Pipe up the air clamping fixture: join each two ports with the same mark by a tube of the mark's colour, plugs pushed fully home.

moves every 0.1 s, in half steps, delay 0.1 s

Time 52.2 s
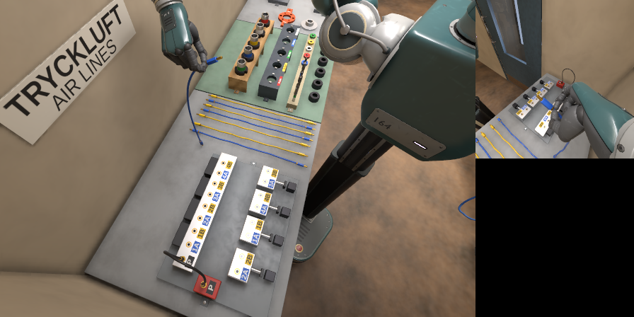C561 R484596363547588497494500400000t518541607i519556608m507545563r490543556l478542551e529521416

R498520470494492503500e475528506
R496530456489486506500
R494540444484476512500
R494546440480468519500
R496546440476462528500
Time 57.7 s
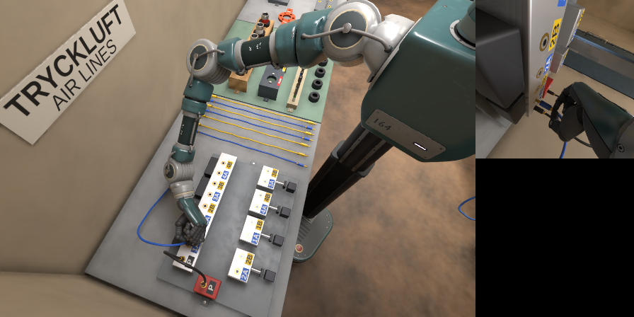C561 R466680271462533413592510463000t517541608i518556608m507544565r490542558l479541553e486604377

Ri503486491m500500502l500500501
Rt502516489l500500501
Ri504485490
Rt503517488i504484490
R504502501i504484489
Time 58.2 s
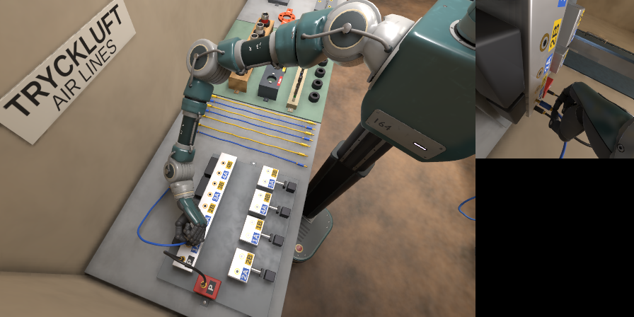C561 R466680272462533413592510463000t517541608i518556608m507544567r490542560l479540554e486604377

R504508501t503518487i504483489
R502516502
R503526504t503519486i504482488
R503532506m500500499
R503532508502500500500t503520485i504481487
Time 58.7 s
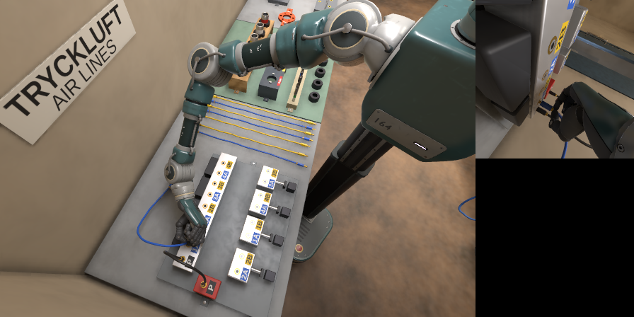C561 R466682271462532413593510463000t517541608i518556608m507544567r490542560l479540554e487606375

R503534508t504521485l500500499
R503532508t504521484i505480486
Rr500500499
Rt504522483i505479485
Rm500500499
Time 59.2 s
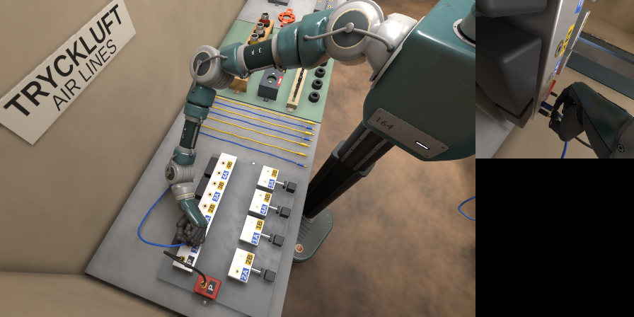C561 R466683272462532413593510463000t517541607i518556608m507544567r490542559l478540553e487607374

Rt504523482i505478484
Rt504522483i505479485
R501520506t503513489i503486490m500500502r500500502l501500502
R501516506t501499497i501499497m500498504r500500504l500500502
R501510506t500490501i499506500m500500507r500499504l500499505
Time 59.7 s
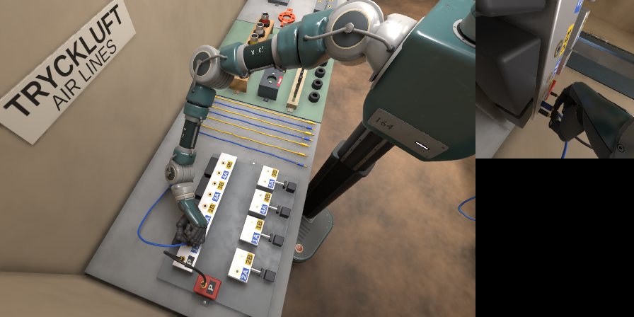C561 R466683271462532413593510463000t517541607i519556608m507544567r490541560l479540554e487607374

R501504508t501489502i499507500
R503496508t501491501i499506501r500500502l501499503
R509490509t500497499m499500502r500500502
R514484516t500500499
R516478526i500499500m500500501r500500502
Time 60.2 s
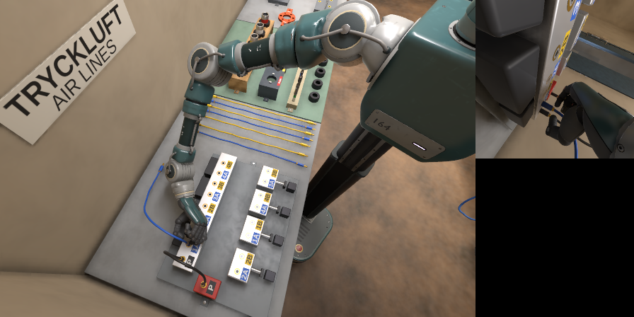C561 R466683274462533414593510463009t517530607i517564608m506544574r490541565l479539559e487606376

R519476538t500501500
R521472552r500500501
R524470567i500499500
R521470580504500499500
R515474589512500496500
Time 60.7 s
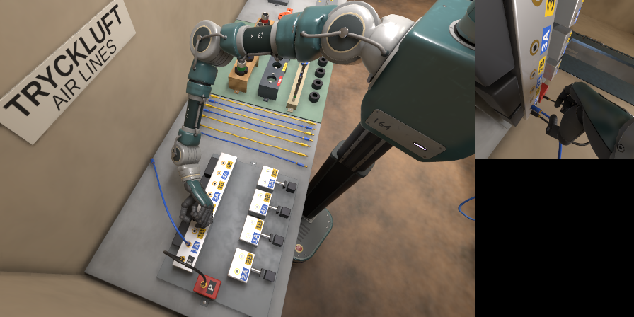C561 R471676287462534414592510463007t517531607i518563608m506544574r491541566l479539559e488598387

R502476589523500493500
R487480579537502489500
R477480564547506487500
R468480549552508485500
R463480540554508484500
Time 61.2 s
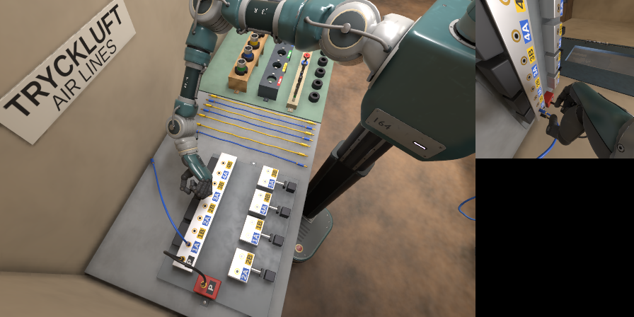C561 R470672306464556425593512464007t517531607i518563608m506544574r491541566l479539559e489581399

R456482534558508484500
R452484533562510483500e480490473
R448486530562512483500
R445486524562512483500
R445488522564512481500
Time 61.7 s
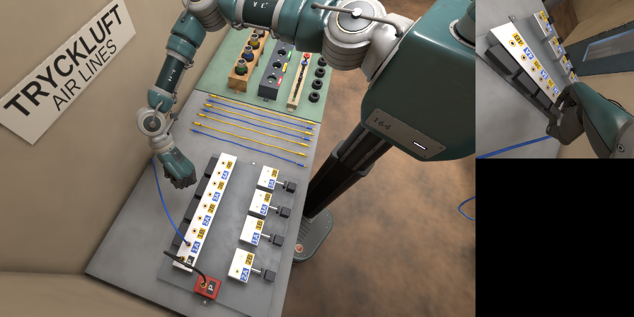C561 R456669318471591471592518465007t517531607i518563608m506544574r491541566l479539559e486576395

R442488518562514483500
R442488516560514483500
R446490516558514484500
R455492510551512487500
R465494507541508490500
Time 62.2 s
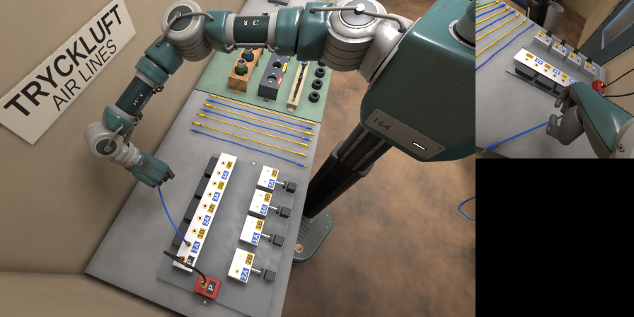C561 R443667324484597519591522464007t517531607i518563608m506544574r491541566l479539559e477581372

R478496505527506492500
R490496503516504496500
R498498502508502499500
hold
hold
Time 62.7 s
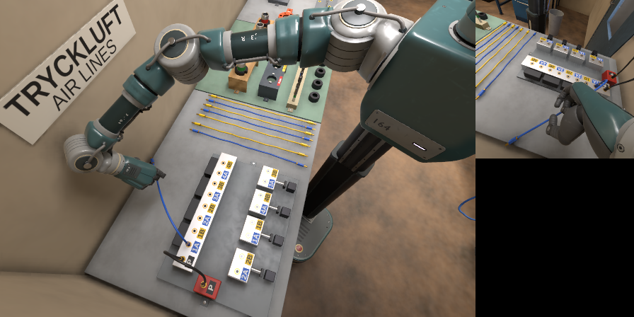C561 R436666326492591541590524465007t517531607i518563608m506544574r491541566l479539559e475584357

hold
hold
hold
R506498499
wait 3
R504502501
R504510501e501516492
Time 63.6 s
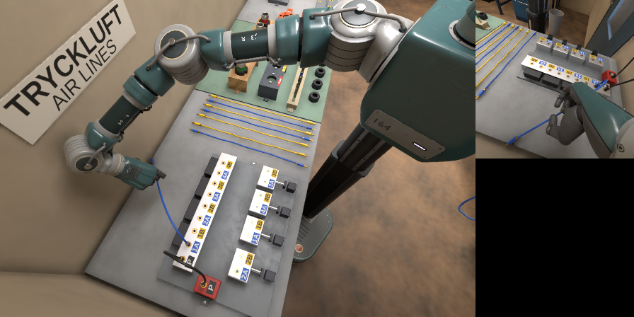C561 R437666326491591541590525465007t517531607i518563608m506544574r491541566l479539559e475584356

R506524499e501528492
R506538499e501540490
R504544501e501546490
R504542501e501544492
R504538501e501542492
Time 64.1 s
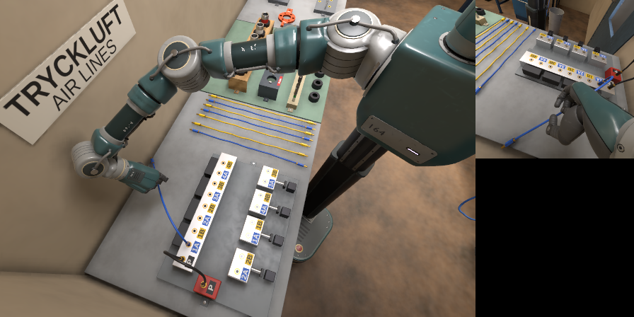C561 R437673326491591541590525465007t517531607i518563608m506544574r491541566l479539559e476591355

R504532499e499538494
R504536501e499544494
R504536501e499544494
R504536501e501542494
R504532499e501540494
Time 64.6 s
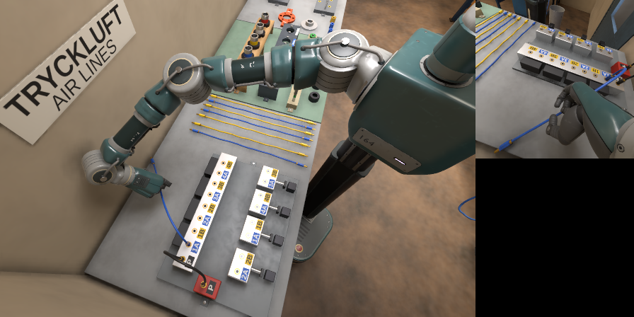C561 R437682326491591541590525465007t517531607i518563608m506544574r491541566l479539559e476601355

R504532499e501540494
R504532501e499538494
R504536501e499540492
R504534501e499542494
R504534499e501542494
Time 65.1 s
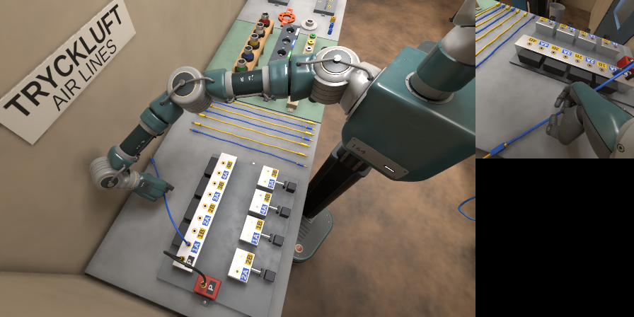C561 R437693326492591541590525465007t517531607i518563608m506544574r491541566l479539559e476610355

R504532499e499538494
R504528499e499538496
R502516502e498530500
hold
hold
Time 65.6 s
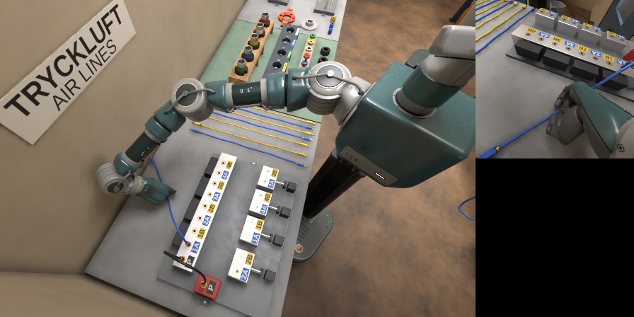C561 R437700326492591541590524465007t517531607i518563608m506544574r491541566l479539559e475619356

R504498499
hold
hold
hold
R504500499
hold
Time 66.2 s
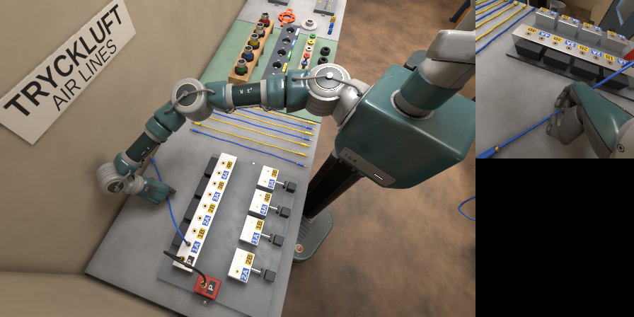C561 R437701326491591541590525465007t517531607i518563608m506544574r491541566l479539559e475619356

Re502498486
Re503494481
Re505490477
R504502501e505492475
Re506490471
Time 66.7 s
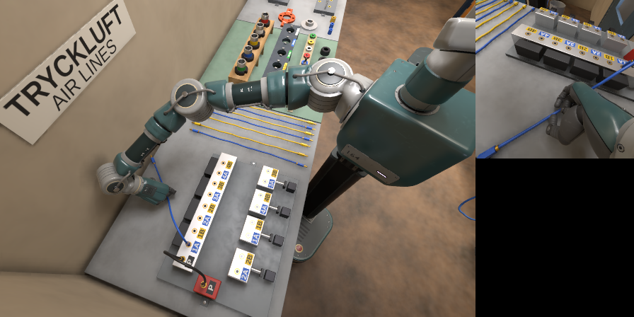C561 R437701326492591541590524465007t517531607i518563608m506544574r491541566l479539559e476617354

Re508492469
Re509492466
Re511494464
Re513496462
Re515498462
